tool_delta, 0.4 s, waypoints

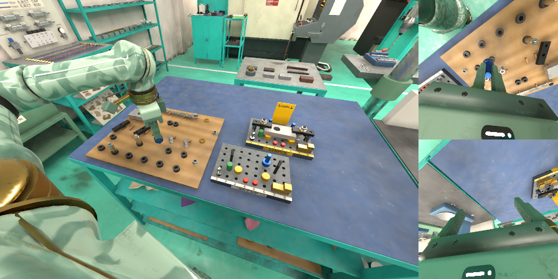R 497 265 131, 26 88 41, -84 0 54, 110. L -168 330 356, 0 100 0, -46 0 89, 13. Base. Camera 1325, 0 71 70, 100 0 0

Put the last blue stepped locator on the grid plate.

R500500500500500500500 L367424491500499500487 B500500500
